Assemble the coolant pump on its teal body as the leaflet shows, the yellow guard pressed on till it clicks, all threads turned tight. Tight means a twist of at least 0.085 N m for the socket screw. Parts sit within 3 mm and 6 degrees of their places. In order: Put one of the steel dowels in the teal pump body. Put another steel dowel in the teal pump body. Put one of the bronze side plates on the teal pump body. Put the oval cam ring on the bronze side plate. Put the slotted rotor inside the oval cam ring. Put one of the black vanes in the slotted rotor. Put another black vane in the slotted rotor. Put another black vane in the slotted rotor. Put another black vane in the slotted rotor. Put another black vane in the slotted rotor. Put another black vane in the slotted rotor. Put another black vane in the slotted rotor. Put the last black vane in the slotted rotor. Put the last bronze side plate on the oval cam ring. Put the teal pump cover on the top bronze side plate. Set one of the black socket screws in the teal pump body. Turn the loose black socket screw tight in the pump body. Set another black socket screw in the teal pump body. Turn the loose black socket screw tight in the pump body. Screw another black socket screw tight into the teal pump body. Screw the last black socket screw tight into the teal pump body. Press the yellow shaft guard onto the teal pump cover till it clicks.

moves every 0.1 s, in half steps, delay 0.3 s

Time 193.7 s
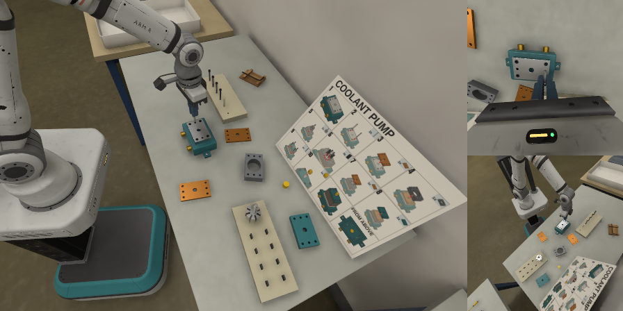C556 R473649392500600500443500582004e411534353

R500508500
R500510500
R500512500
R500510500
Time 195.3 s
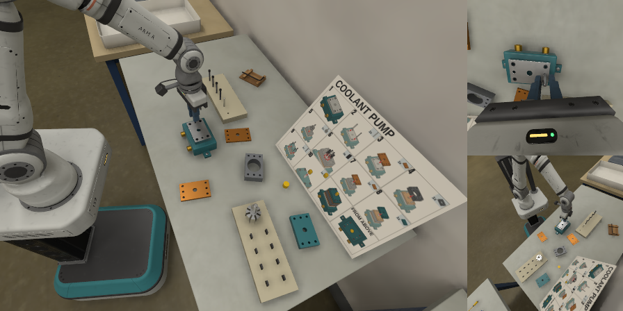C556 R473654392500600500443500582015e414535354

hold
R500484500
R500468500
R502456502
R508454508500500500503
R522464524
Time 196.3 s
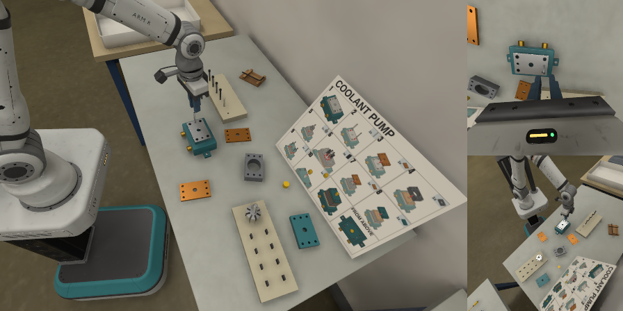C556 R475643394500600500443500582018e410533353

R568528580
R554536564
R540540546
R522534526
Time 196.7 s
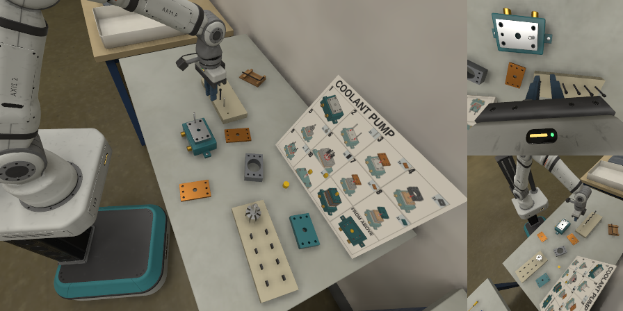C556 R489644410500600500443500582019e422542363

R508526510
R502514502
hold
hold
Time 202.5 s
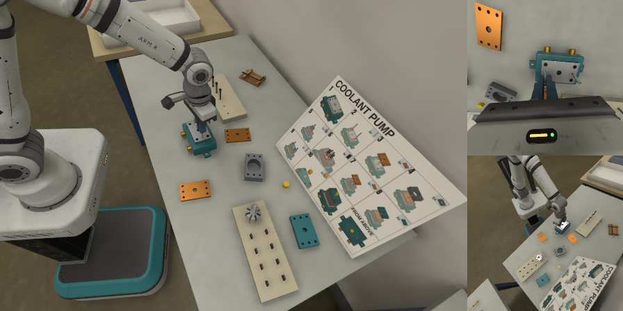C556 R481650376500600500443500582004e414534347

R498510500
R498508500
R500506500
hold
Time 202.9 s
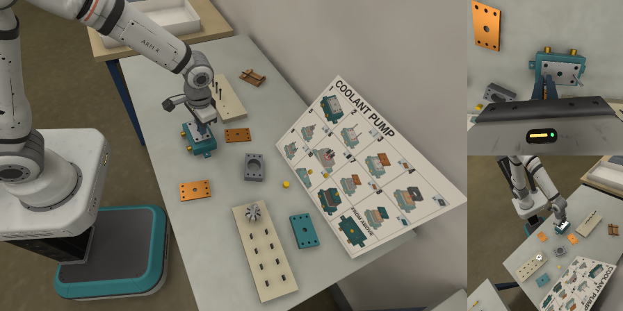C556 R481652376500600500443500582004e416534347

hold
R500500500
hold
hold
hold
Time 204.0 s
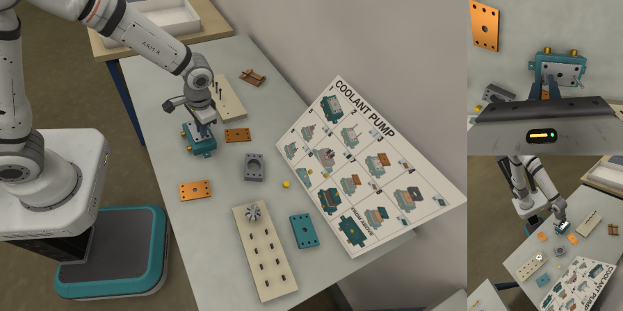C556 R481653376500600500443500582015e416534347

R500484500
R500468500500500500507
R498458496500498500500
R498460488500492500532
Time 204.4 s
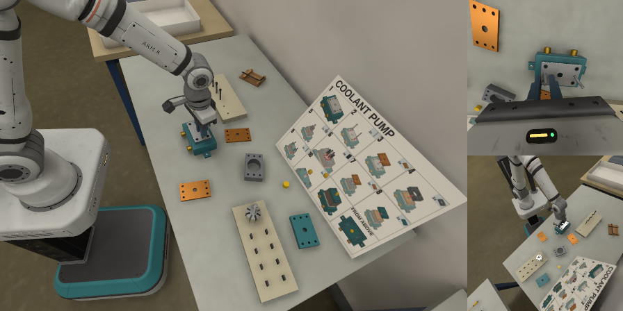C556 R481653376500600500443500582015e416535347

R498476468500480500500
R496494446500468500540
R494516426498452500540
R492530414498438498540
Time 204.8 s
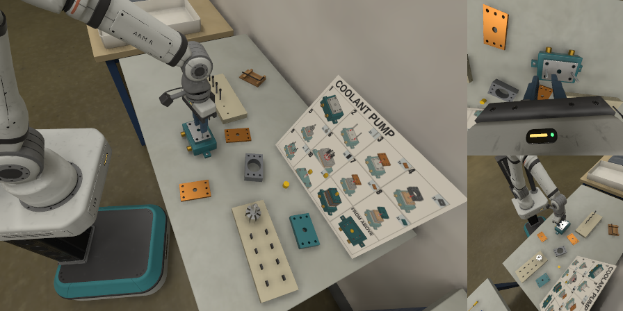C556 R481645374500600500439500579030e411532345

R492538412498430500540
R492542414498426500540
R492548416498424500540
R492550418498428500500
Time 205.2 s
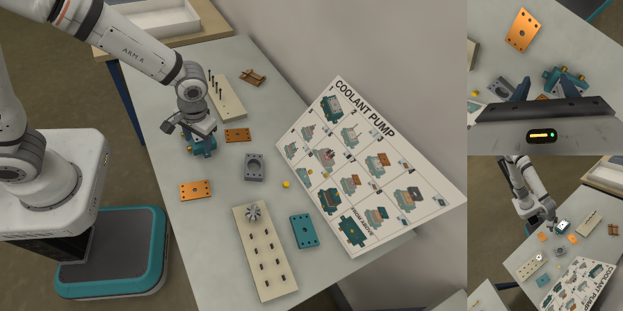C556 R479649357500600500413500550066e410531340

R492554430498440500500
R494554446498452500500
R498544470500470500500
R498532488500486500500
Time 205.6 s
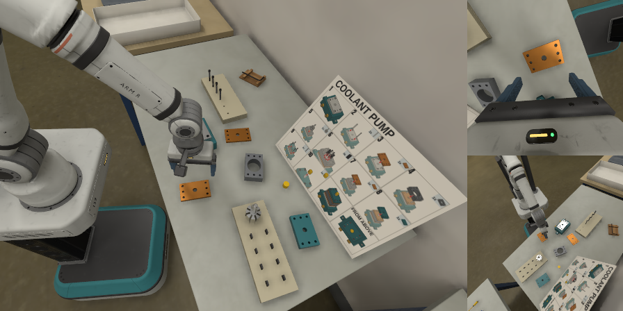C556 R478660339500600500400500498102e414532334

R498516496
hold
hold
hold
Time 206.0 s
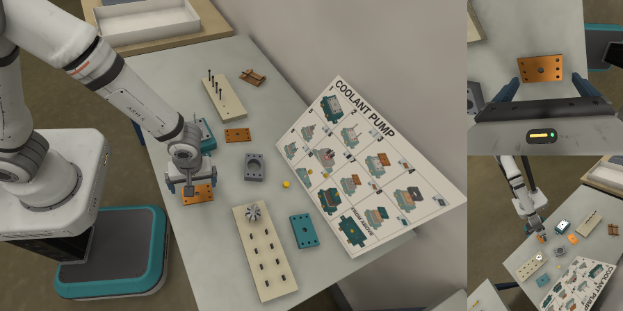C556 R477669334499600500402500479110e421536331

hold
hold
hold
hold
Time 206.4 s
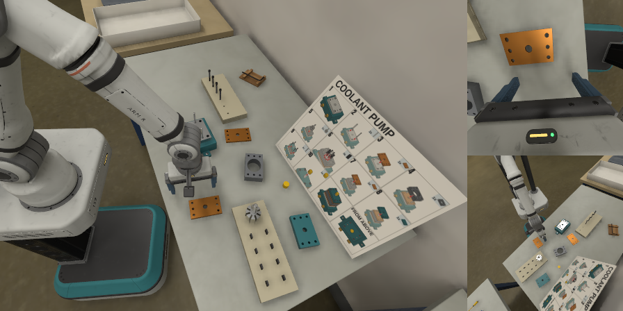C556 R477669334500600500402500479110e422536331

R512500484
R524500468
R534502452500498500500
R538502444
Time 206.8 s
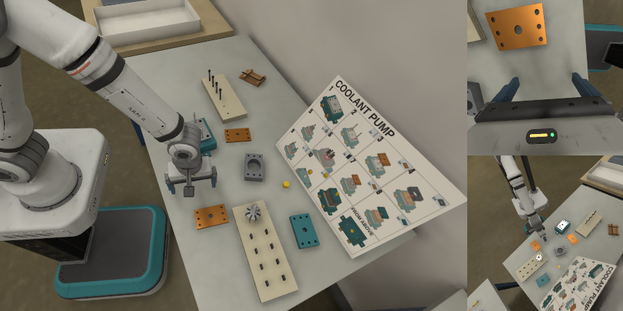C556 R478669333500600500402500479110e422536331

R532502452
R524502468
R512500484
hold
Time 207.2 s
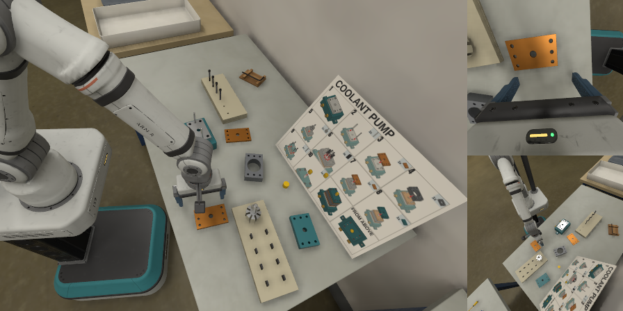C556 R485669323500600500402500478110e426538327

R500498500
hold
hold
hold
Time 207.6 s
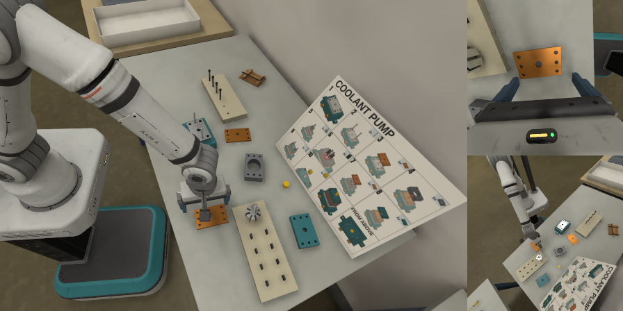C556 R487669320500600500402500478110e428539325

hold
R504500494500528500488
R506500488500556500480
R506500488500568500500
R506500490500568500478
R506500492500568500500
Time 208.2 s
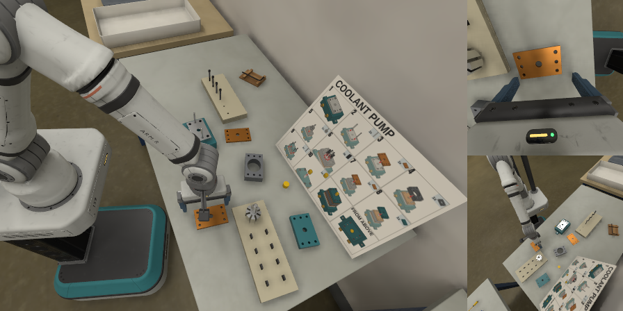C556 R488669319500600500401500486110e428539325

R506498492500568500500
R506498490500568500500
R506500490500570498500
R506500490500570498500
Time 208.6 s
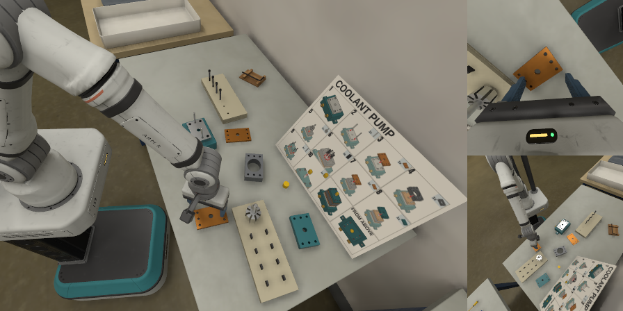C556 R489669317500600500407500537082e429540324

R506500492502568500500
R506500490502564500500
R506500490500558500500
R504498494500536500500
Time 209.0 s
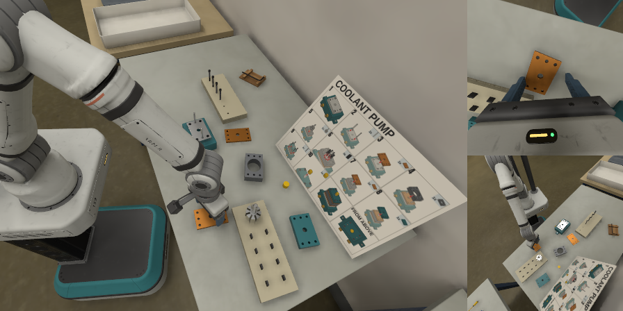C556 R491669315500600500438501579082e429540323

hold
R500500498500502500500
hold
hold
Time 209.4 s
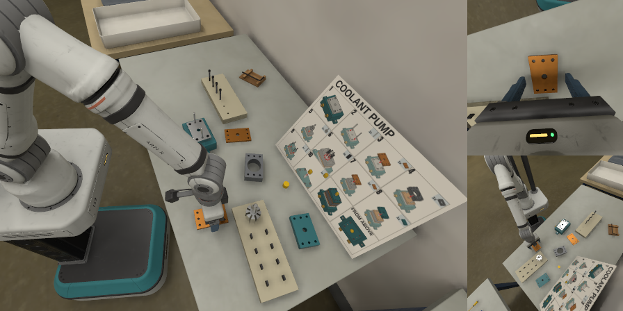C556 R492669313500600500474500596082e430541322

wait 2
R500508500
R500516498
R500520498
R500516500
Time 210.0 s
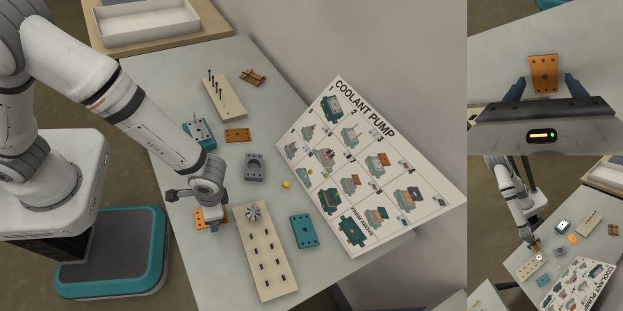C556 R492669313500600500475500597082e430541322

R500510500
hold
R500500500
R500500500500500500460
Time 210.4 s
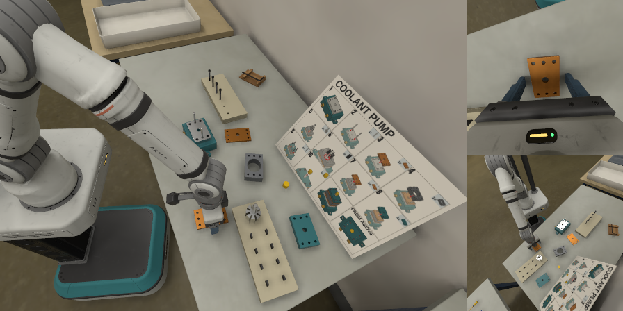C556 R492673313500600500475500597082e432543321

R500500500500500500460
R500500500500500500460
R500500500500500500460
R500500498500500500460
R500500500500500500460
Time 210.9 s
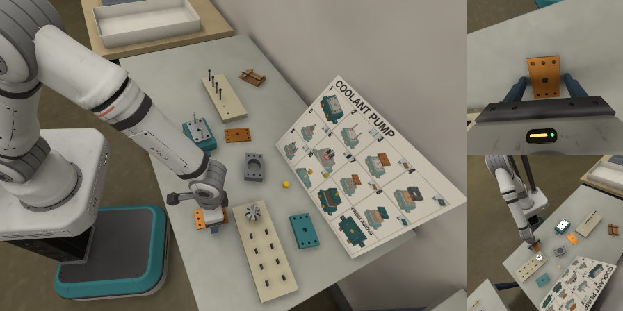C556 R492673313500600500475500597073e433543321

R500500500500500500490
R500500500500500500490
R500500500500500500490
hold
hold
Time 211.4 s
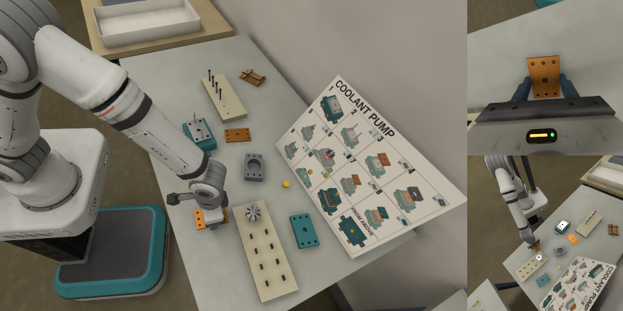C556 R492673313500600500474500597058e433543321

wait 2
R500484502500502500500
R498466508500506500500
R494450526500516500500
R490438548500528500500
R486436574500542500500
R479440594500552500500
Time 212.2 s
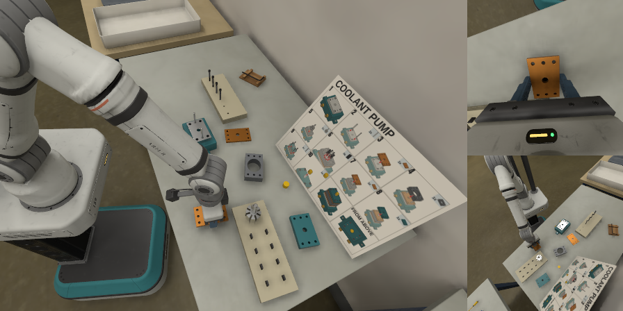C556 R492669314500600500478500598058e431541322

R477446606502560500500
R477450610502566500500
R477454612502568500500
R477456614502570500500
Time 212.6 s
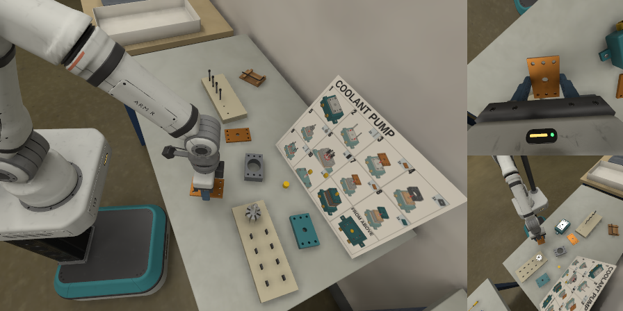C556 R488656331500600499512501599058e420535329

R477458614502568500500
R477462614502564500500
R477470610502558500500
R479480600502548500500
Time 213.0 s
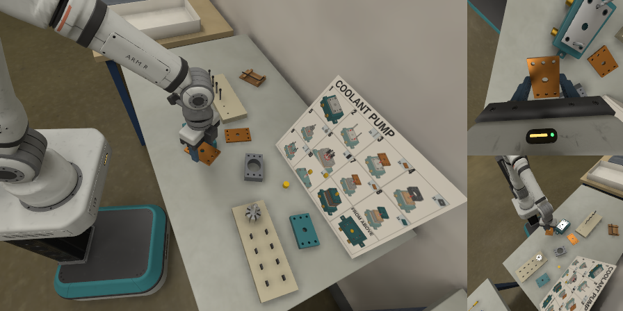C556 R483646356500600499560500580058e412531338

R484498578502536500500
R488514556502524500500
R494524532502514500500
R498522512
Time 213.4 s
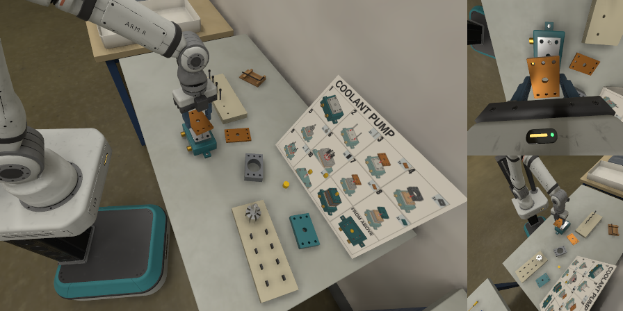C556 R478641378500600499586500551058e408531345

R500512502
R500502500
R500498500500500500500
hold
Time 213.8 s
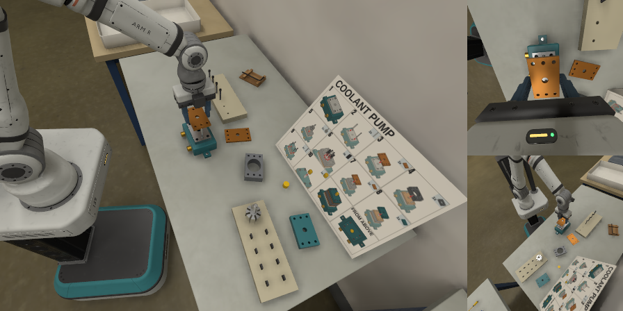C556 R477646384500600500590500543058e410532348

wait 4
R500500498
R500504498
R498506498
R498504498
R500504500
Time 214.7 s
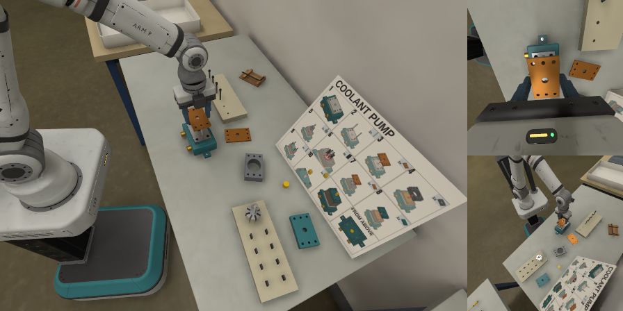C556 R477646384500600500590500543058e411533349

R500506500
R500508500
R498508500
R498508500
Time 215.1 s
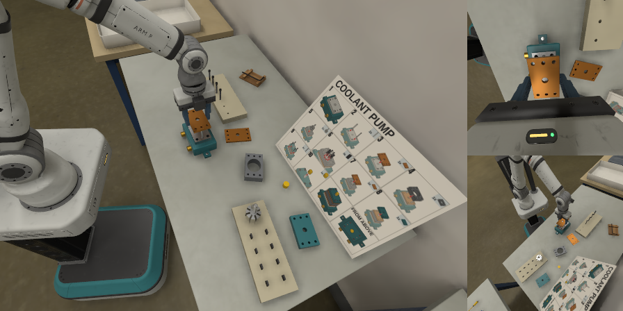C556 R477648384500600500590500543058e412533349

R498508500
R500508500
R500508500
R500508500
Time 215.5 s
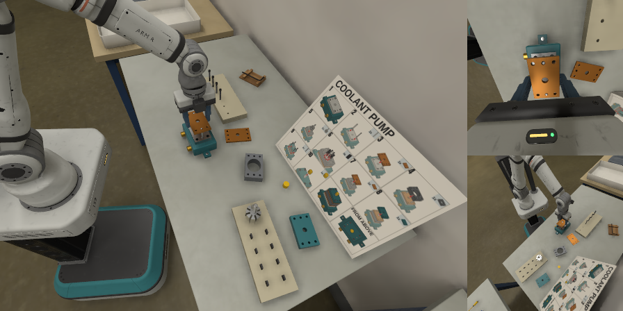C556 R477650384500600500590500543058e413533350

R500508498
R500508498
R498508500
R498508500
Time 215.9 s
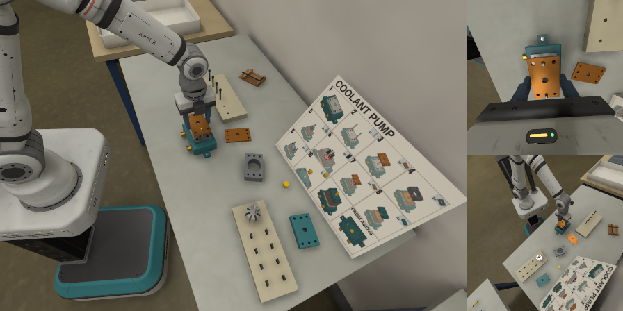C556 R477653384500600500590500543058e414534350

R500510500
R500510500
R500508500
R498506500
